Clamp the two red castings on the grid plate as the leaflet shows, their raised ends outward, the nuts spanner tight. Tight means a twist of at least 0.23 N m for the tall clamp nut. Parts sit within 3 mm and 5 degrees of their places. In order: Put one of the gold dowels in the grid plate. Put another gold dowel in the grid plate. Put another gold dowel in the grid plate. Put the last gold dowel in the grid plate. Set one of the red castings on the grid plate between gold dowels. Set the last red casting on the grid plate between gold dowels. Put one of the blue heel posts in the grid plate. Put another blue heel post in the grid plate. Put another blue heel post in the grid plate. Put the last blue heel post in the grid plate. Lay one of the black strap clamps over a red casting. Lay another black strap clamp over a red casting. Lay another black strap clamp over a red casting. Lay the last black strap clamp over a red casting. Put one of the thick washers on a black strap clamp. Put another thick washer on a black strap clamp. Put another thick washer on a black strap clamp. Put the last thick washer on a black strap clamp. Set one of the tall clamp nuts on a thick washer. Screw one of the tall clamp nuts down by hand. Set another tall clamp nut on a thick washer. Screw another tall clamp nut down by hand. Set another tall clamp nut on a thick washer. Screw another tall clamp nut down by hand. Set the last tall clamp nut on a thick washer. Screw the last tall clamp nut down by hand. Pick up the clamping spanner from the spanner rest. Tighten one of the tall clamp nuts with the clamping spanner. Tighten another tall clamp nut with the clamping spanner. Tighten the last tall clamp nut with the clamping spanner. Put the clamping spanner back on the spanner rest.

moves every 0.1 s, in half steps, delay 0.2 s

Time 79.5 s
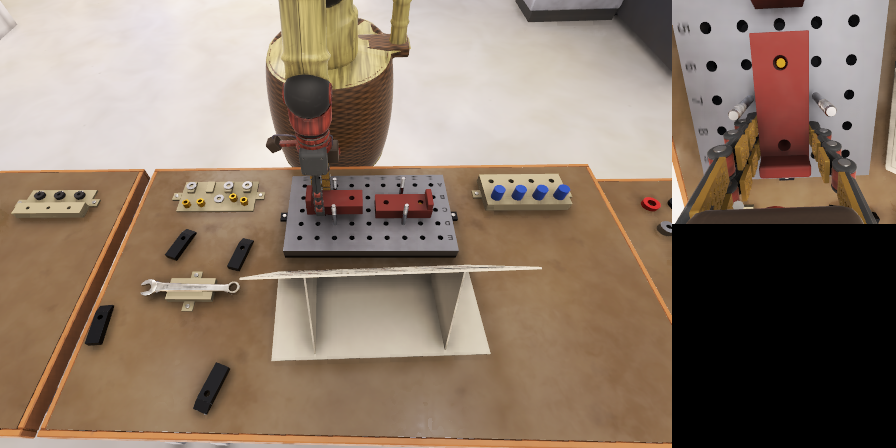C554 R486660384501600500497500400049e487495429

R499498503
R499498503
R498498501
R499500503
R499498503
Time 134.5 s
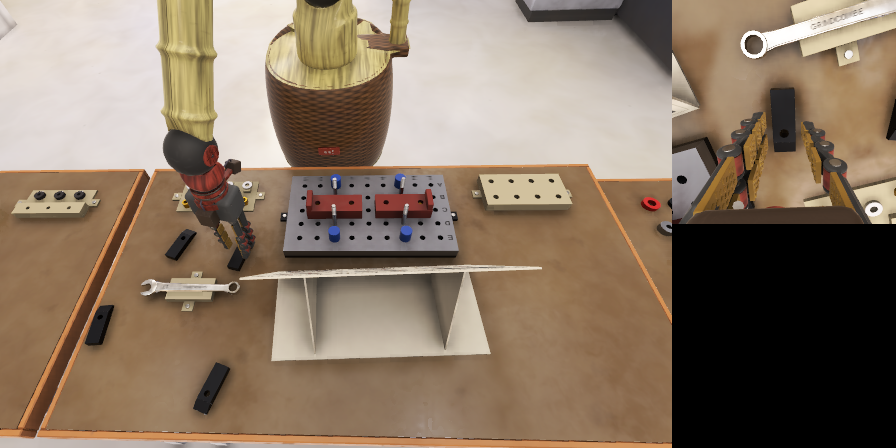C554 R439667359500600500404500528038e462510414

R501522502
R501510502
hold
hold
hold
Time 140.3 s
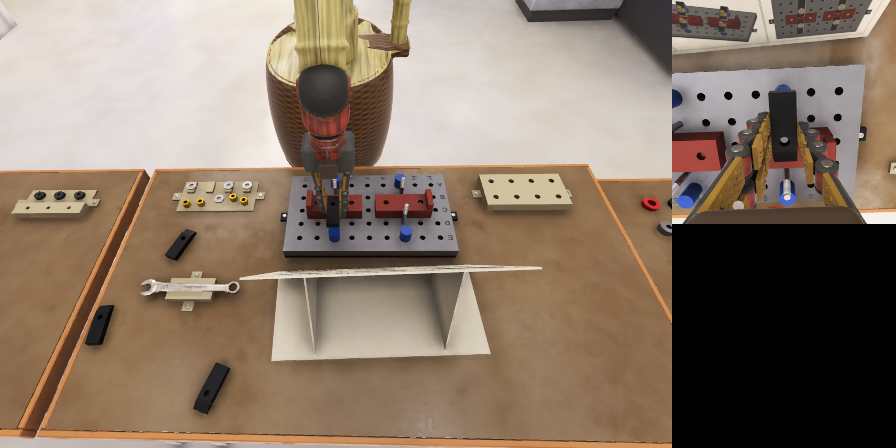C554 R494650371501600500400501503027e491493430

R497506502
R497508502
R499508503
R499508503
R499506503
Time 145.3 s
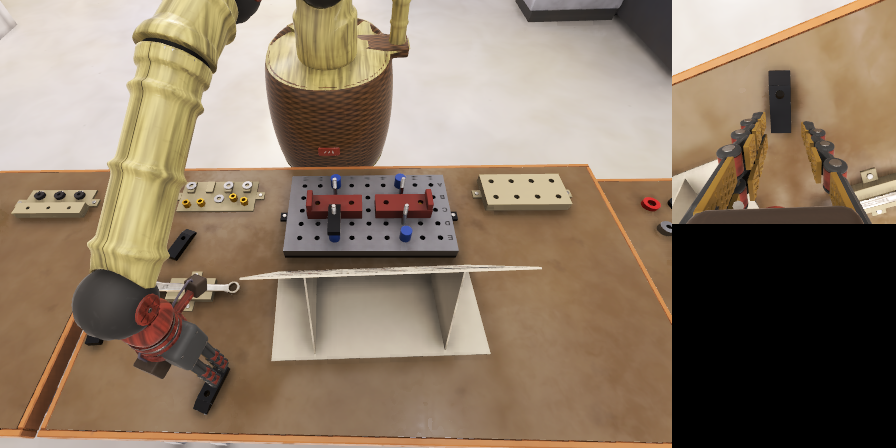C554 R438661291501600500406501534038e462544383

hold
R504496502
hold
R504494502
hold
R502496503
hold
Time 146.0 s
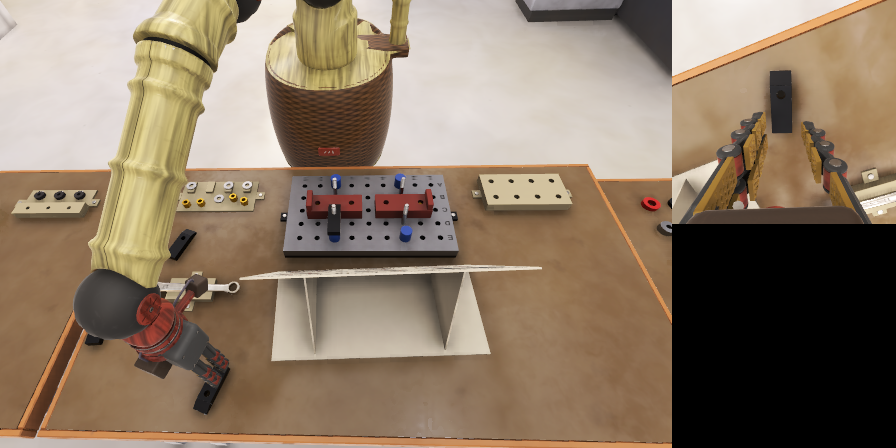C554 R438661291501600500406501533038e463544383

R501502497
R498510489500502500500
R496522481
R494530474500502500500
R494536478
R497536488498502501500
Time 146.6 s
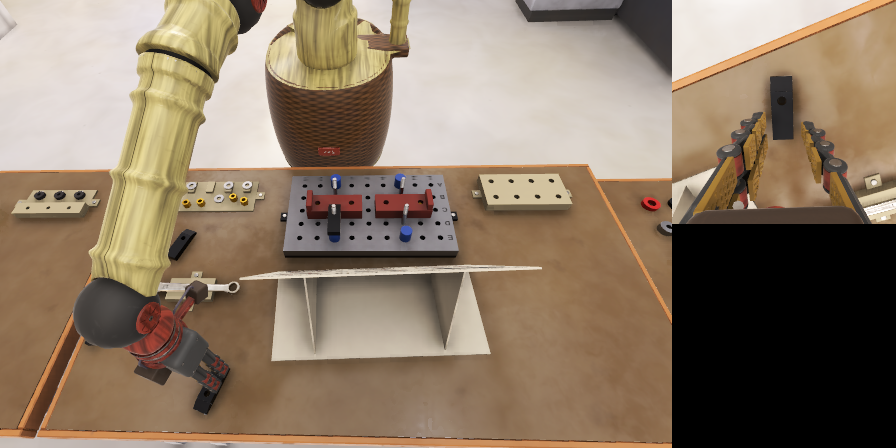C554 R438663290501600500406501534038e462548382

R502528499
R502518503
R502510503
hold
hold
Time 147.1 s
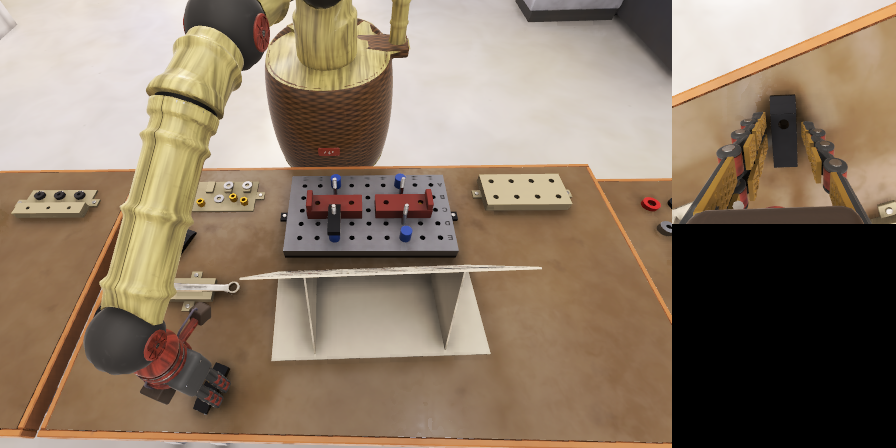C554 R437672285501600501406501535038e461558379

hold
hold
hold
R502496503500500500483
hold
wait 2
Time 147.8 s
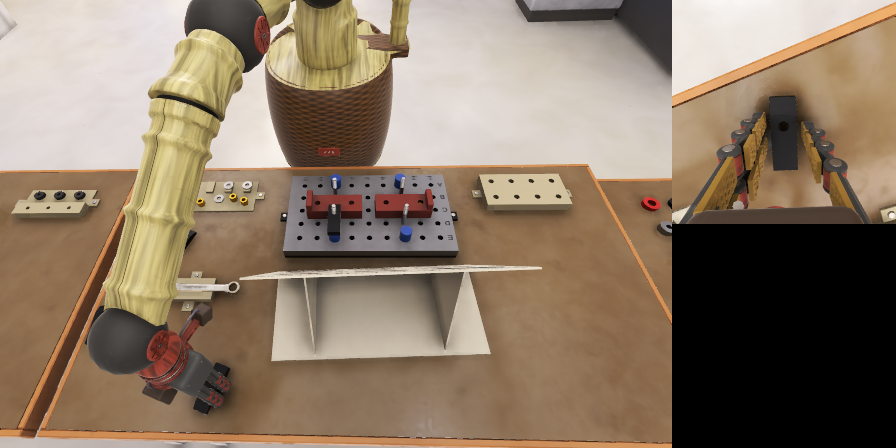C554 R437673285501600500406501535038e461559379

hold
hold
hold
hold
R502494503500500500492
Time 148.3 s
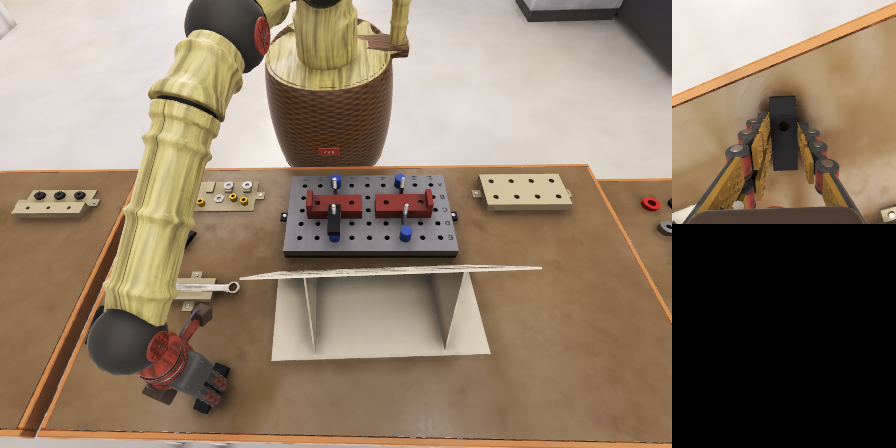C554 R437673285501600500406501535028e461559379

hold
hold
hold
hold
hold
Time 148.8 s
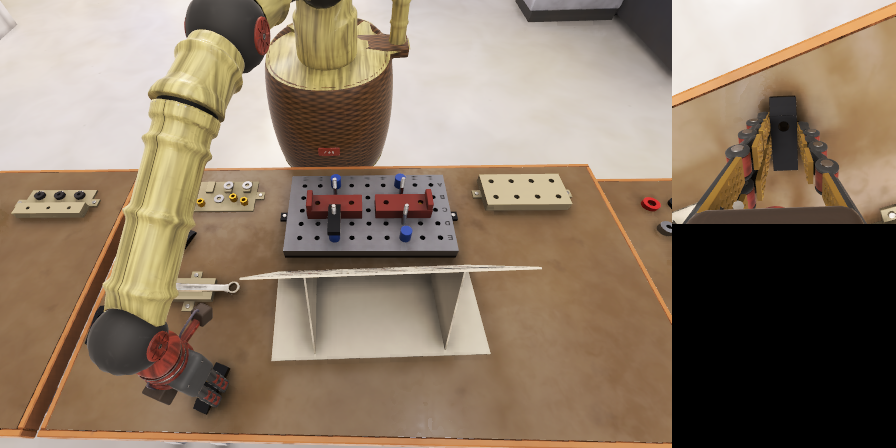C554 R437673285501600500406501535027e461559379

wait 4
R502492503
hold
hold
hold
R502470503500498500500
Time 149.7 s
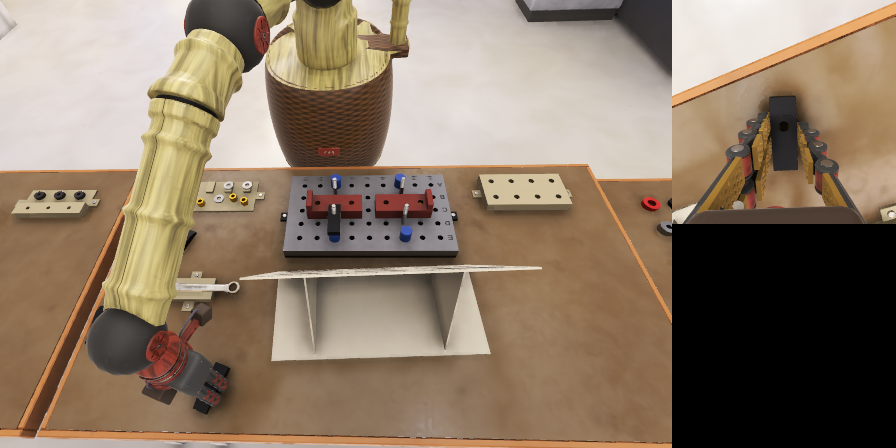C554 R437673285501600500406501535027e461558379

R501444506500490500500
R502408511498470501500
R505392525500448500500
R508382542500434500500
R510394564503428501500
R514424591503426501500
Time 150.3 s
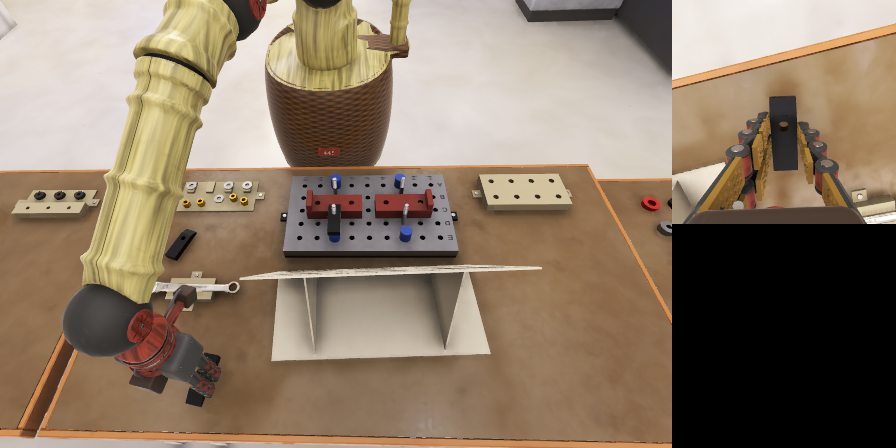C554 R437658287501600499401501516027e462545382

R517454613503426501500
R518478626502428499500
R517488627503428498500
R517494627504428500500
R518496626503428501500
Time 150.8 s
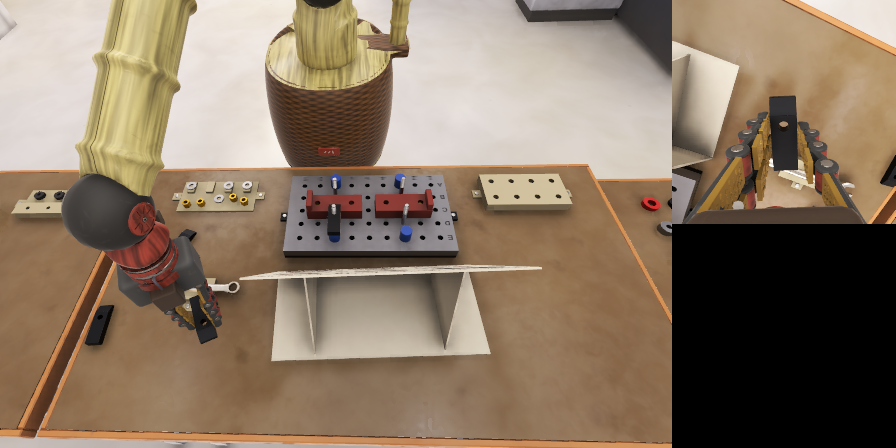C554 R440642310500600499411500454027e465517399

R525496626503428501500
R533496624503428501500
R550496617503428501500
R566496605502428499500
R588494587502426499500
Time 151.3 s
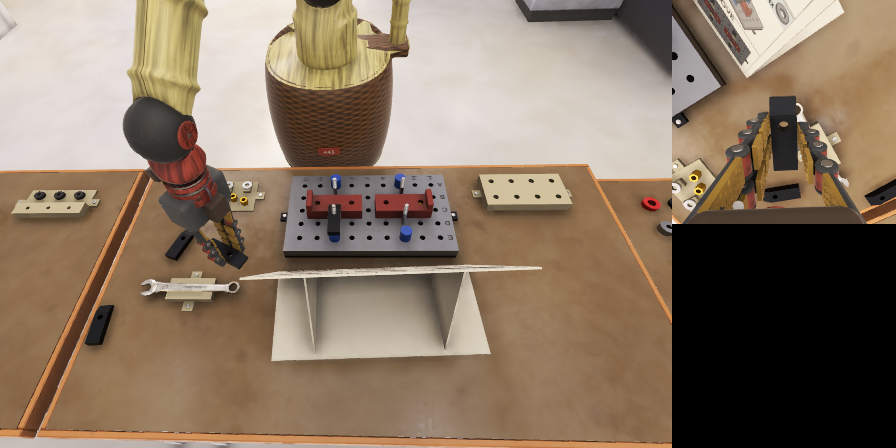C554 R444641338500600499451500413027e469501417

R605494568502426499500
R618496547503428501500
R622496530502428499500
R625494519502428499500
R624494518501428497500
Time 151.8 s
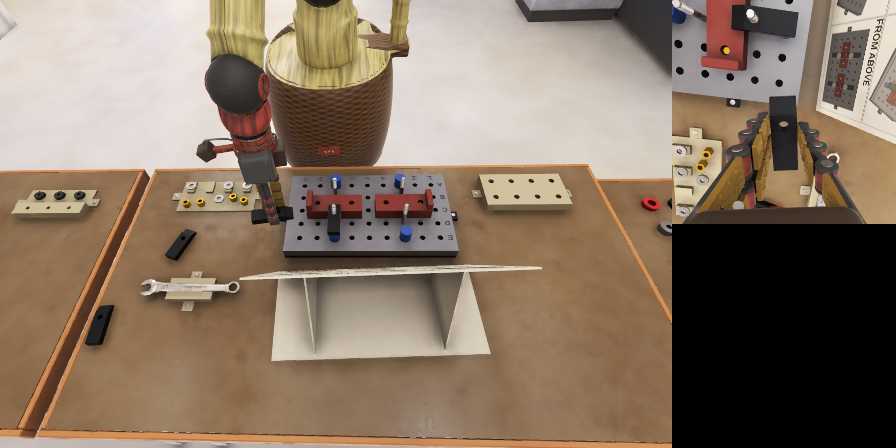C554 R467641362500600500520500402027e480491431

R625494515501428497500
R625496515501428497500
R624494513501428497500
R624494513501428497500
R616496513500432496500
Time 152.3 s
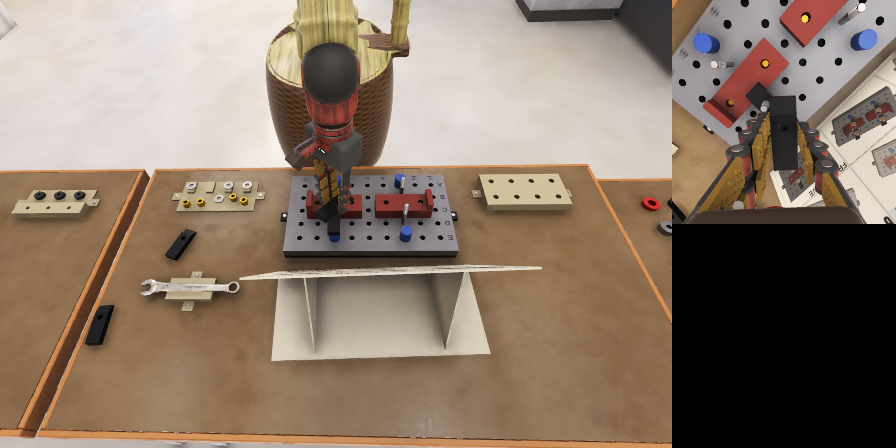C554 R499640367499600500575501433027e494489434

R607498512500438496500
R589504510501446497500
R572510509499458498500
R547520505499474498500
R524520502
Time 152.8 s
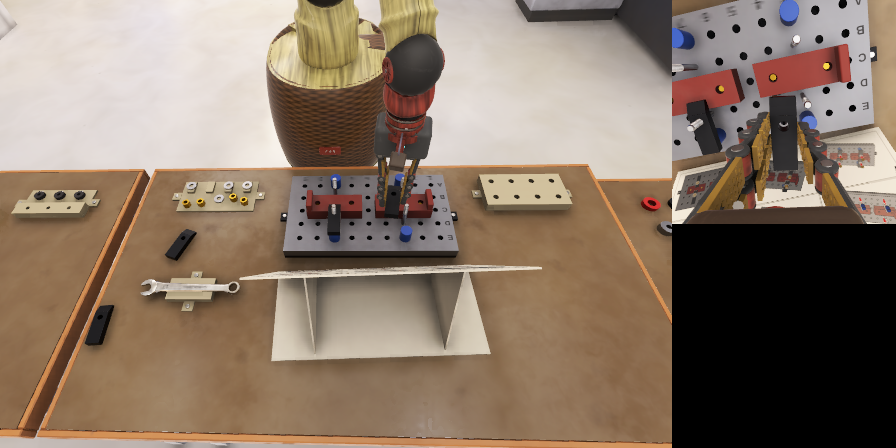C554 R525641370500600500598500481027e506490434

R507512500501498497500
R499502503
hold
hold
hold
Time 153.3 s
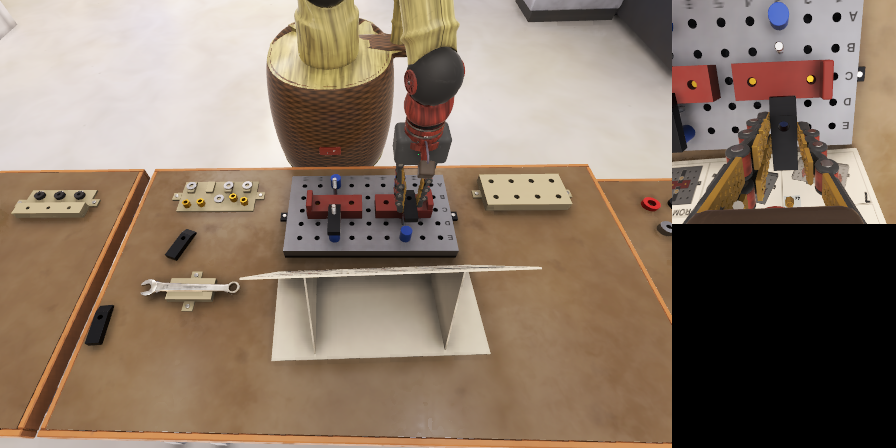C554 R534645370500600501600500497027e510493432

hold
R497498499
R495498499
hold
hold
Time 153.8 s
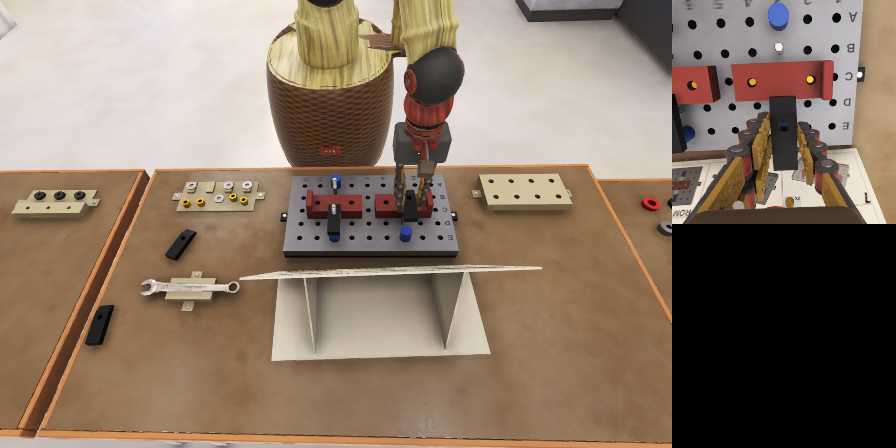C554 R534646371501600501600499497027e510493432

hold
R499498503
R499502503
R499506505499500503500
R499506505
R499506505
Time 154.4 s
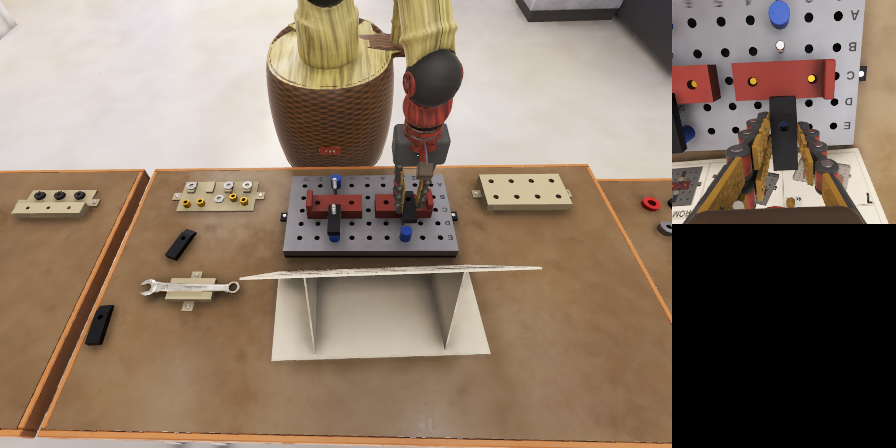C554 R534646370501600501600499497027e510494431

R498506504
R498508501
R498508501
R498506501
R498506501
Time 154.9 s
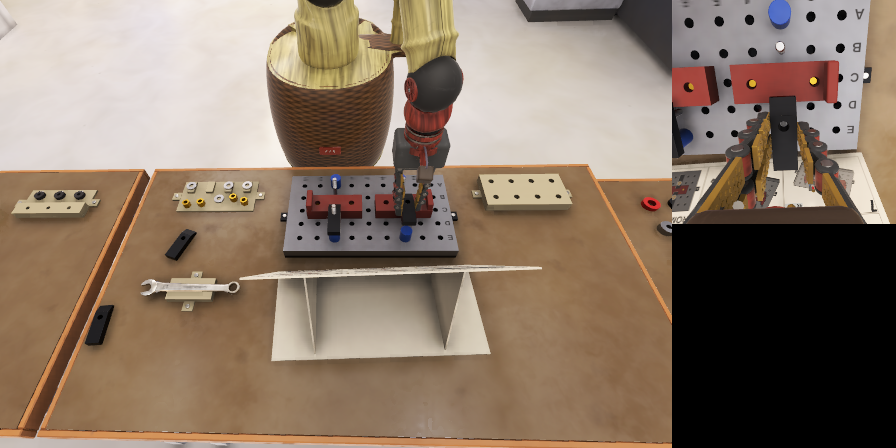C554 R534649371499600500600501497027e511495430

R498506501
R498506504
R499504503
R499506503
R498506501
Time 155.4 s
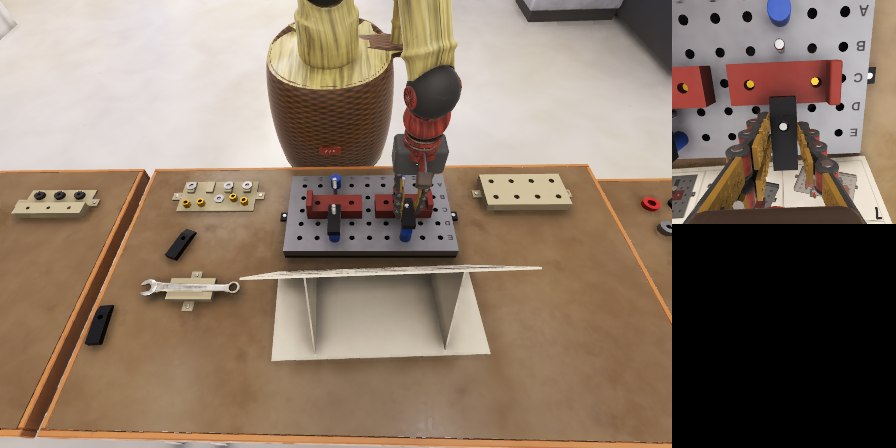C554 R534652371499600501600501497027e512497428

R497506502
R497506502
R498506504
R499506503
R499506503
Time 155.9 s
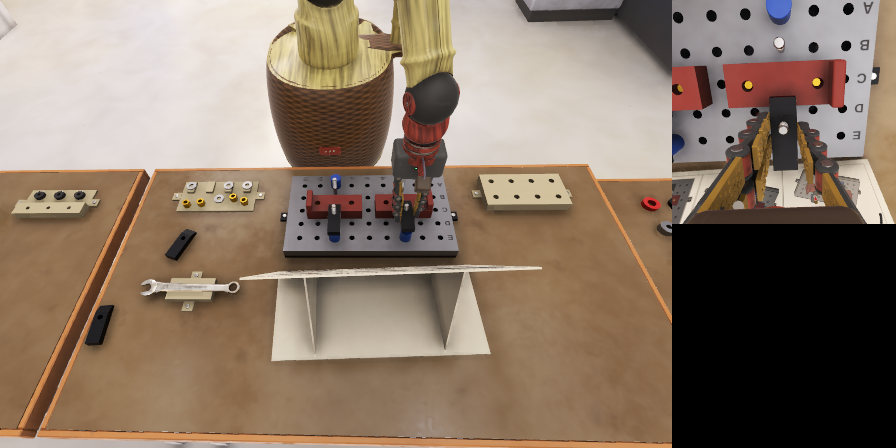C554 R534655371499600500600501497027e512498426

R498508501
R497506502
hold
R498498504
hold
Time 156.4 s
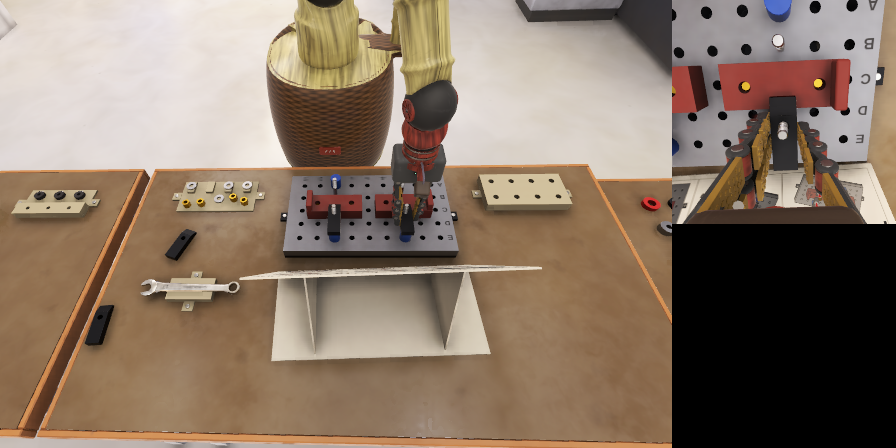C554 R534658371499600500600501497027e513500425

hold
R499500503500500500511
hold
hold
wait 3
R497496502
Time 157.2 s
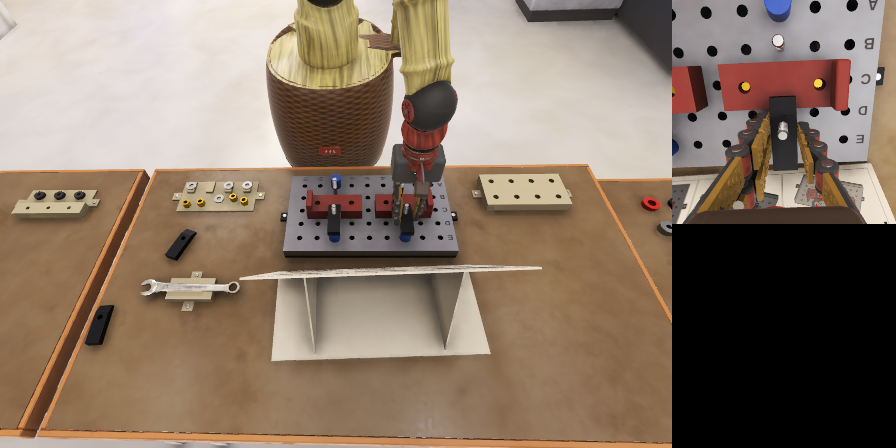C554 R534658371499600500600501497029e513500424

hold
R497490502
R499470503
R491446501500504500500
R465428495500518500500
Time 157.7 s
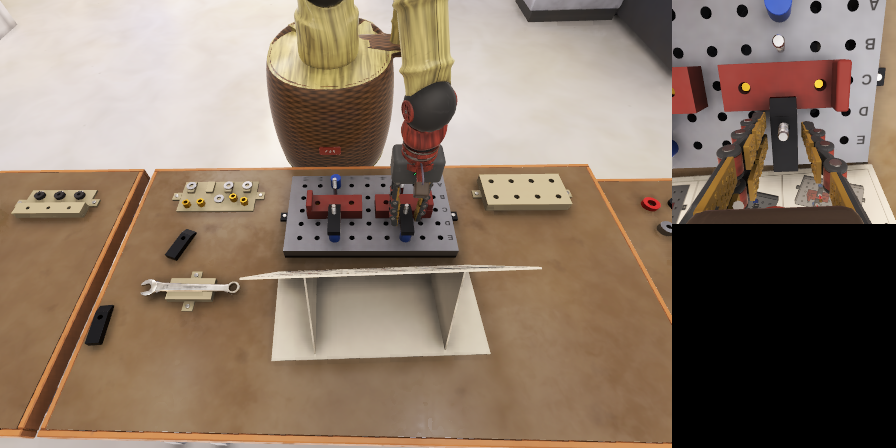C554 R534658371499600500600501497038e513500425

R433428488500536500500
R403450480500550500500
R382478477500558500500
R374494474500560500500
R373496473501560502500
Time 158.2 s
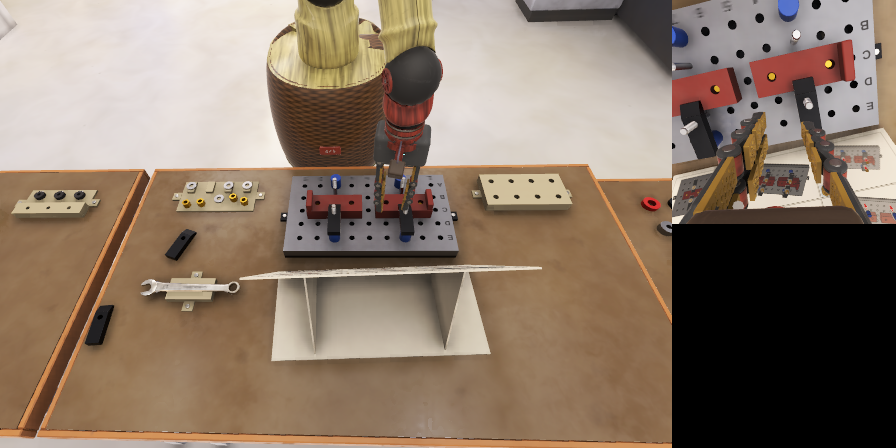C554 R522644368500600500597500475038e504492432

R374496474499560503500
R374496474499562503500
R373498477499562503500
R372498475499562503500
R373498473499560503500
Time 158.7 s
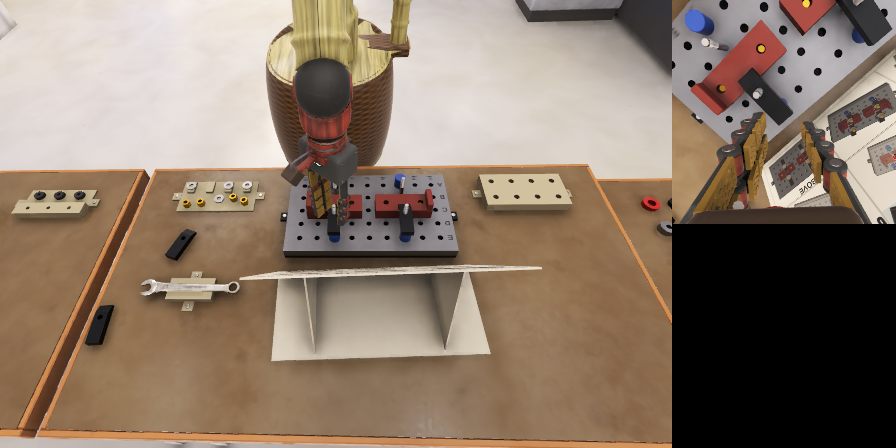C554 R494643362501600501575500434038e490492429

R373498470499560503500
R374498467499562503500
R375498464499562503500
R376498462499562503500
R376498459499560503500
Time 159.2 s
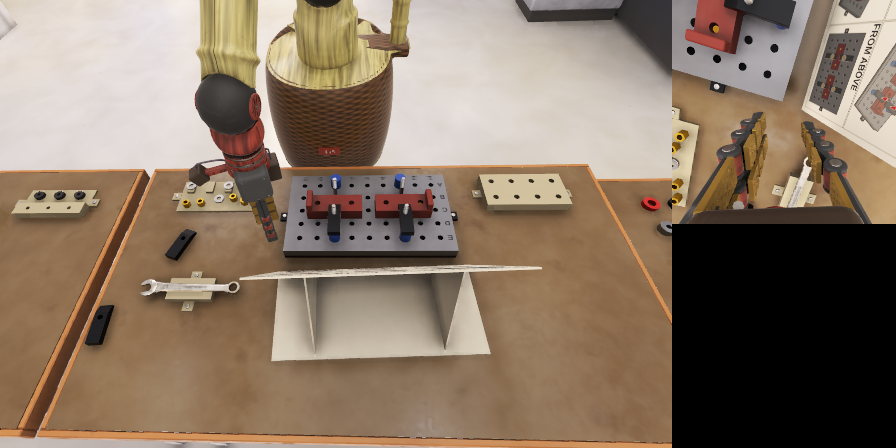C554 R459643353501600501525500403038e476496423

R380498457499560503500
R381498456499560503500
R382498453499562503500
R382498453499562503500
R382498453499560503500
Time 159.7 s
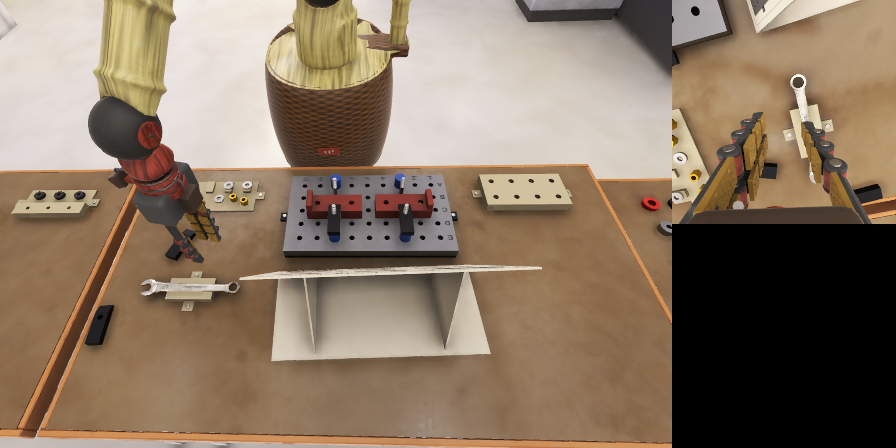C554 R428643342501600501472501404038e460505415

R384496452497560502500
R384496452497560502500
R385498454499560503500
R388510455499560503500
R395528455499560503500
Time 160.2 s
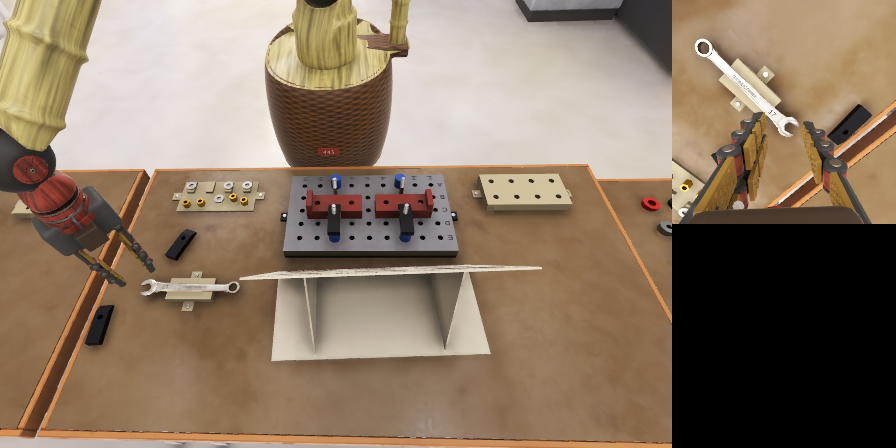C554 R397643329501600501426501432038e444519407

R414556464499558503500
R439576475498552504500
R468580489498544504500
R487568494497534502500
R499552498497520502500
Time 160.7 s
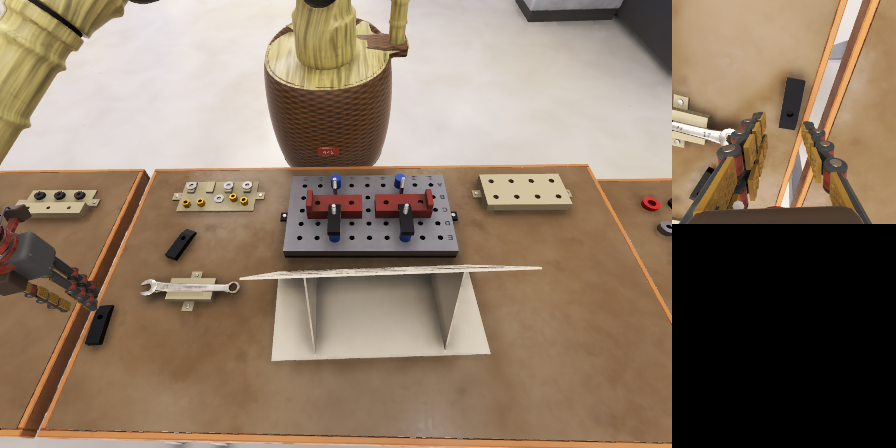C554 R373654319501600502403502477038e429544398

R503536501
R504516502498502501500
hold
hold
hold
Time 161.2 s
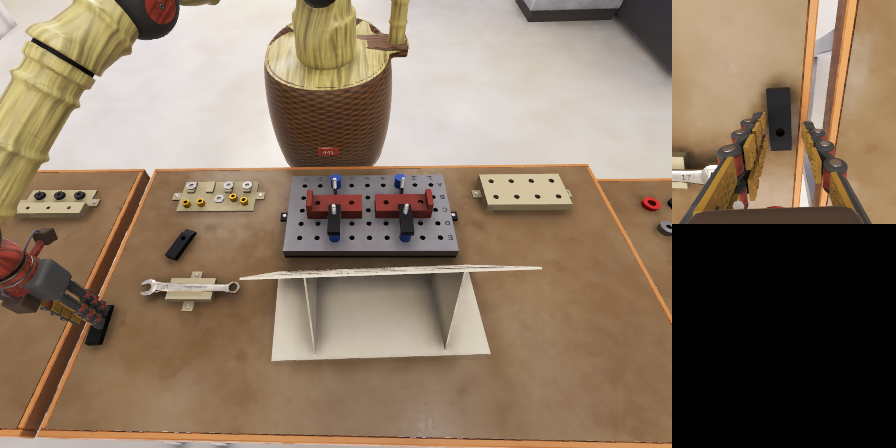C554 R371667318501600500400501494038e427554396

hold
hold
R506494503
hold
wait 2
R505510504
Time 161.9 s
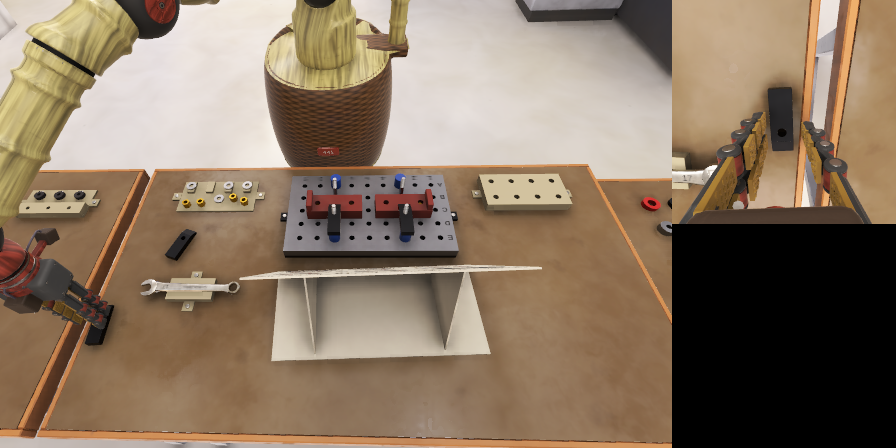C554 R371667318501600500400501494038e428553396

R507526505
R507532505
R504522502
hold
R504498502
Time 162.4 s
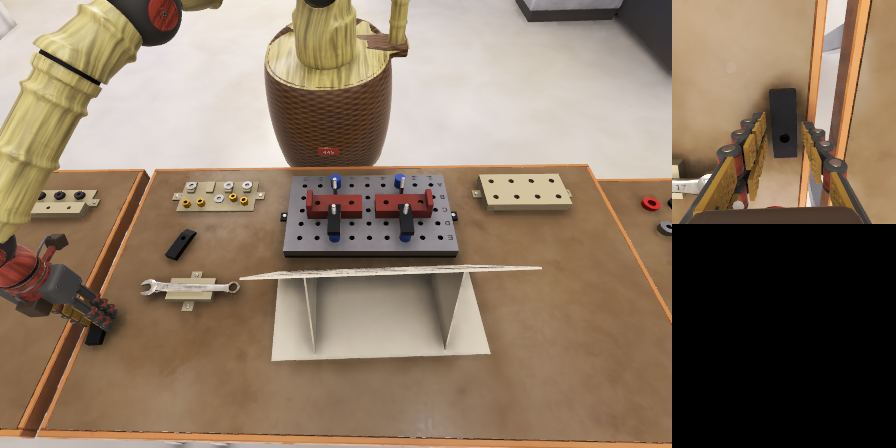C554 R372672318501600501400501494038e427556396

hold
hold
R502496503501500502483
hold
hold
hold
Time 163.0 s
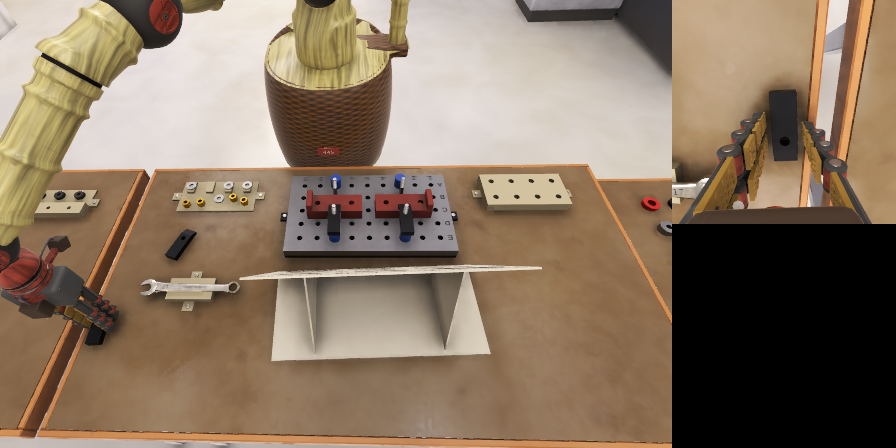C554 R372673318500600501400500494038e427557396

hold
hold
hold
hold
R502496503500500500492
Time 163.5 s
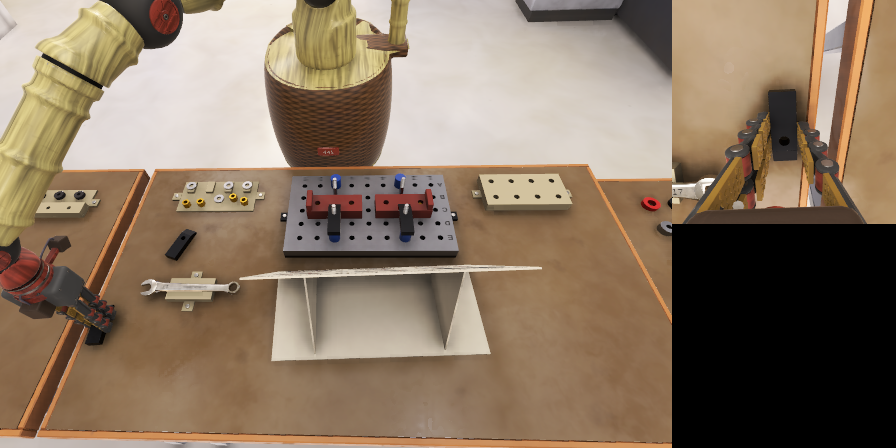C554 R372673318500600501400500494028e428557396

hold
hold
hold
hold
hold
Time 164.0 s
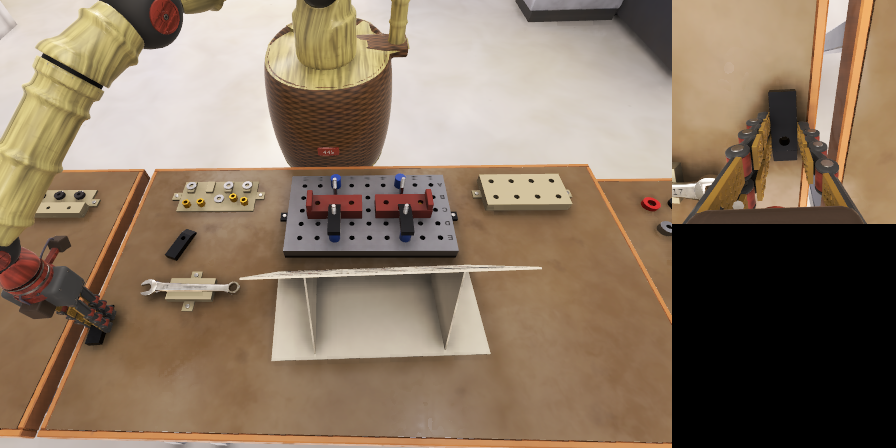C554 R372673318500600501400500494027e428557396

hold
R504470502500498500500
R505440504500492500500
R510402506498474501500
R523382512500456500500
R545378522500444500500
